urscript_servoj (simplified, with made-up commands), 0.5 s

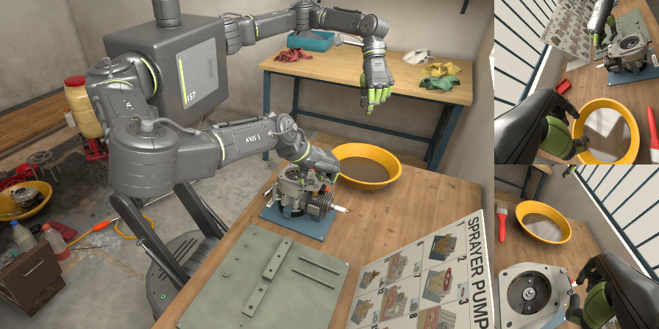R joints 94 38 -108 116 54 -42 51, 459 -31 960, 6 7 -100, 71 70 9, 8, tips 17 30 106, 18 62 107, 7 44 64, -10 42 57, -22 41 52. L joints 98 66 -94 96 113 -61 -34, 493 273 1047, 0 1 -100, -50 86 1, 19, tips 15 -23 124, 15 -71 126, 6 -43 74, -10 -40 66, -21 -39 60. Torso joints 453. Base. Camera 604 -639 1476, -40 70 -60, 87 48 -2
right: servoj([1.6452, 0.6669, -1.8861, 2.0190, 0.9364, -0.7292, 0.8949])
right: rq_move(233)
right: set_thumb([0.017, 0.030, 0.106])
right: set_index([0.018, 0.062, 0.107])
right: set_middle([0.007, 0.044, 0.064])
right: set_ring([-0.010, 0.042, 0.057])
right: set_little([-0.022, 0.041, 0.052])
left: servoj([1.7057, 1.1449, -1.6415, 1.6772, 1.9688, -1.0635, -0.5922])
left: rq_move(204)
left: set_thumb([0.015, -0.023, 0.124])
left: set_index([0.015, -0.071, 0.126])
left: set_middle([0.006, -0.043, 0.074])
left: set_ring([-0.010, -0.040, 0.066])
left: set_little([-0.021, -0.039, 0.060])
set_torso([0.453])
set_base([0.000, 0.000, 0.0000])

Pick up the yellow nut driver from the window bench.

right: servoj([1.6714, 0.6675, -1.8860, 2.0254, 0.9681, -0.7345, 0.8866])
right: rq_move(234)
right: set_index([0.018, 0.063, 0.107])
right: set_middle([0.006, 0.043, 0.074])
right: set_ring([-0.010, 0.040, 0.064])
right: set_little([-0.021, 0.039, 0.058])
left: servoj([1.7072, 1.1447, -1.6408, 1.6767, 1.9694, -1.0653, -0.5916])
left: set_little([-0.021, -0.039, 0.059])
set_base([0.000, 0.000, -0.0002])
